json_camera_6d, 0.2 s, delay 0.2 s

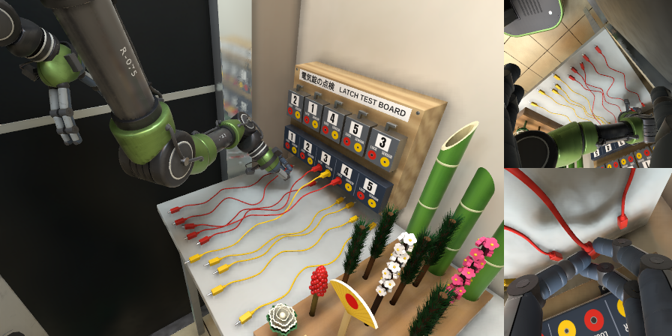R 115 7 947, 58 30 76, -34 -76 55, 0, tips 0 -6 141, 12 13 146, -12 -3 142. L -344 -109 618, 21 75 62, 21 -66 73, 126, tips 0 75 145, 12 -74 147, -12 -74 147. Base. Camera 1370, 0 -83 -56
{"right": {"position": [0.115, 0.007, 0.947], "rotation": [-0.742, 0.576, 0.342, -0.336, -0.761, 0.554], "gripper": 0.000, "thumb": [0.000, -0.006, 0.141], "index": [0.012, 0.013, 0.146], "middle": [-0.012, -0.003, 0.142]}, "left": {"position": [-0.344, -0.109, 0.618], "rotation": [-0.955, 0.020, 0.296, 0.211, -0.656, 0.725], "gripper": 0.126, "thumb": [0.000, 0.075, 0.145], "index": [0.012, -0.074, 0.147], "middle": [-0.012, -0.074, 0.147]}, "base": [0.000, 0.000, 0.000]}

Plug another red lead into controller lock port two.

{"right": {"position": [0.101, -0.020, 0.878], "rotation": [-0.791, 0.430, 0.435, -0.212, -0.859, 0.466], "gripper": 0.000, "thumb": [0.000, 0.018, 0.127], "index": [0.012, -0.018, 0.128], "middle": [-0.012, -0.019, 0.131]}, "left": {"position": [-0.344, -0.109, 0.618], "rotation": [-0.955, 0.020, 0.297, 0.211, -0.656, 0.725], "gripper": 0.126, "thumb": [0.000, 0.075, 0.145], "index": [0.012, -0.074, 0.147], "middle": [-0.012, -0.074, 0.147]}, "base": [0.000, 0.000, 0.000]}
